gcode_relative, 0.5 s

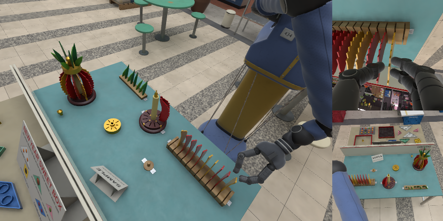R 778 147 182, 67 -26 -70, 23 96 -13, 12, tips 0 -18 177, 15 17 178, -15 16 179. Base. Camera 1217 13 813, -55 -36 -76, -67 74 13

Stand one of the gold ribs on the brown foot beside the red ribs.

G91 G1 X17.8 Y1.3 Z-11.3
